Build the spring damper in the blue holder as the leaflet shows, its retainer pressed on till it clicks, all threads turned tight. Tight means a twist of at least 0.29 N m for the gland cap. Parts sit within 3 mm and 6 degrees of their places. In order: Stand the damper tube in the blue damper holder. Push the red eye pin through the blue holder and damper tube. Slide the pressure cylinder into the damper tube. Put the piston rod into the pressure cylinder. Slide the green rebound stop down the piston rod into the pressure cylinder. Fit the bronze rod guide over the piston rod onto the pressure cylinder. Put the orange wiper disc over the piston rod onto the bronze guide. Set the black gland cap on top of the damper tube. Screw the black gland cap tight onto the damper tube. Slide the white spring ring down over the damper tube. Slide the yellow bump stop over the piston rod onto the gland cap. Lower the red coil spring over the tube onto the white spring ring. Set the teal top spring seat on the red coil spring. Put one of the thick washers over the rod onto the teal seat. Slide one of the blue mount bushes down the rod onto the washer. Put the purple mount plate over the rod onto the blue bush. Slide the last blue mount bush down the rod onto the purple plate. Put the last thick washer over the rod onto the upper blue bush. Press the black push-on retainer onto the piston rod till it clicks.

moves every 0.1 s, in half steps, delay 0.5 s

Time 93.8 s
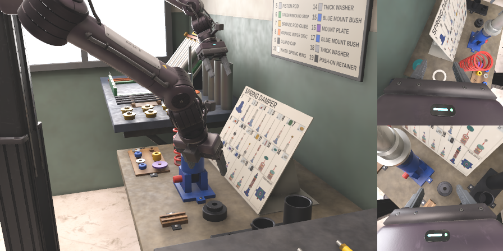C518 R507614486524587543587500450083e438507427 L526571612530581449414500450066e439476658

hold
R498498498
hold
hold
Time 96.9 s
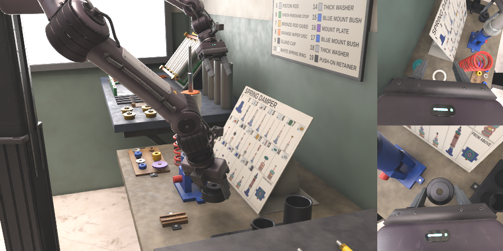C518 R510622489527588538582500443067e441511433 L526571612530581449414500450066e438476658

R494394518502518500500
R492394518502518500500
R492394518500516500500
R492394518500516500500
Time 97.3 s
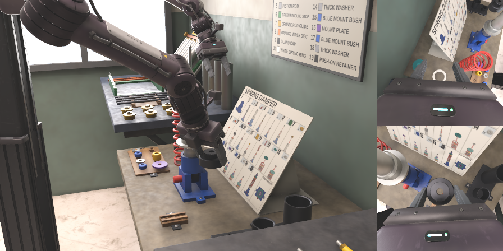C518 R509598493532589534574499433067e437503423 L526571612530581449414500450066e439476658

R494394518500516500500
R494394520502516500500
R494394520502518500500
R494392518500518500500
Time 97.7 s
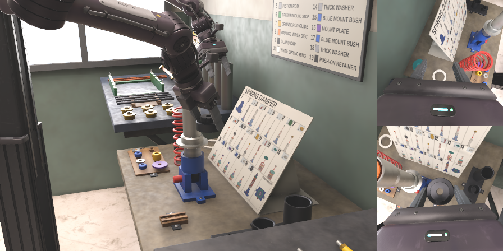C518 R508575497536588530564499423067e436496418 L526571612530581449414500450066e439476658

R493394522500518500500e563460524
R489398528500518500500e573436526
R485418538500518502500e577428538
R479438552500518502500e579410546
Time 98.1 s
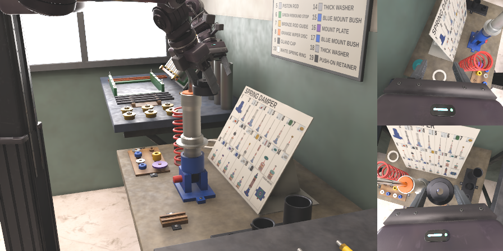C518 R507552501540588525553500415067e440492419 L526571612530581449414500450066e439476658

R474458563500518502500e579402562
R470480573500518500500e576414582
R470500571500516500500e562432587
R477506553500510500500e542452573
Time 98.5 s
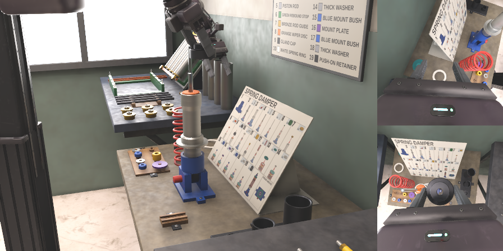C518 R505531507543588519541500409067e454480424 L526571612530581449414500450066e439476658

R485504532500506500500e523470547
R490500508e509490522
Re502500504
R496496496
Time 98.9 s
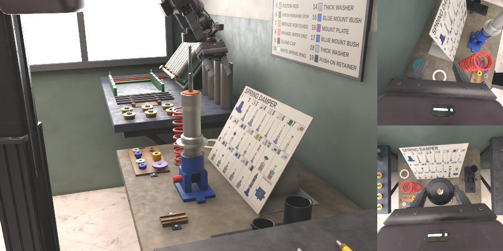C518 R499527522545588513528500404067e471461441 L526571612530581449414500450066e439476658

hold
hold
hold
hold
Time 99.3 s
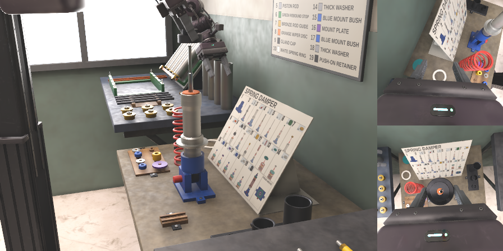C518 R498528526545588511526499403067e473457447 L526571612530581449414500450066e439476658

hold
hold
hold
R496498496
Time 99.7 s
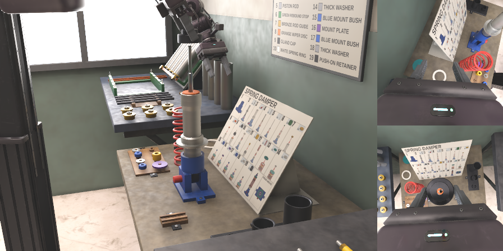C518 R498528527545588512526500403067e474457447 L526571612530581449414500450066e439476658

R496498496
hold
hold
R494508496e498500496
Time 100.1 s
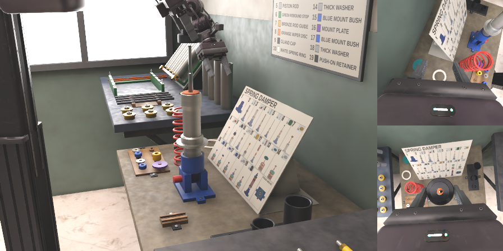C518 R498528526545588512526500403067e474457447 L526571612530581449414500450066e439476658

R494522496e498498496
R496536498e500488502
R496550498502500500500e502490506
R496564498e506512508
R496572498e508532506
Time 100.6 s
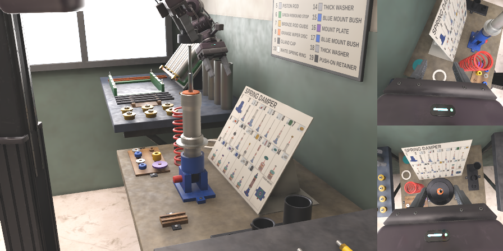C518 R498528526545588512526500403067e473457446 L526571612530581449414500450066e439476658

R496566496
R496558496e498548496
R496562496e496550498
R496566498
